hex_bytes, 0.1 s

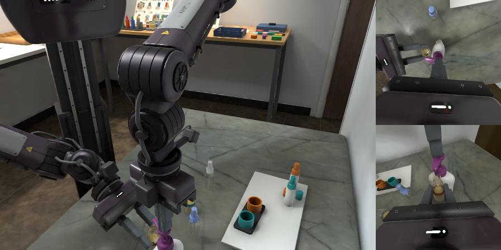R -79 479 408, 72 48 -50, -60 5 -80, 27. L -48 406 375, 0 100 -1, 76 -1 -65, 0. Base. Camera 573, -1 47 88, 100 1 0

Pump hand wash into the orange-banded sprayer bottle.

800800800800800800D8C7FE7FD7F7800800800FF0800800800
